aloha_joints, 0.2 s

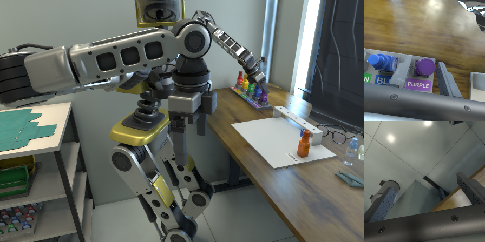R joints 33 101 -15 128 -71 99 -146, 282 -370 287, 0 0 -100, 0 100 0, 110. L joints 53 107 -87 116 43 -36 -106, 331 555 98, 48 32 -82, 54 -84 -1, 44. Torso joints 387. Base. Camera 451 -810 569, -36 82 -44, 92 38 -3
[0.917, 1.874, -1.524, 2.023, 0.746, -0.635, -1.856, 0.40, 0.581, 1.767, -0.260, 2.228, -1.237, 1.725, -2.540, 1.00, 0.387, 0.000, 0.000, 0.000]

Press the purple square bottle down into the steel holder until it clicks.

[0.858, 1.830, -1.397, 1.935, 1.097, -0.729, -2.127, 0.40, 0.580, 1.766, -0.259, 2.227, -1.238, 1.726, -2.540, 1.00, 0.387, 0.000, 0.000, 0.000]
